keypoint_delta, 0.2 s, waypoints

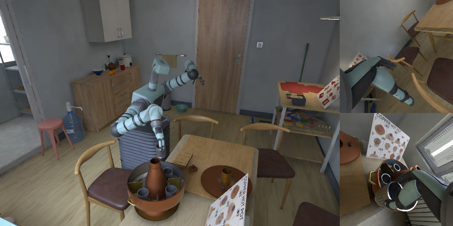R -58 657 980, 1 100 1, 19 1 -98, 45, tips 14 10 104, 18 68 105, 3 68 105. L 261 589 1947, 0 100 1, -88 0 47, 81, tips 13 10 103, 18 -89 104, 3 -90 105. Base. Camera 1658, -1 42 91, 100 1 0

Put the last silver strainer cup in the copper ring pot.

R431470431509500484487500512t500515498i500491499m501495499 L500500502499500498499501498 B500500500
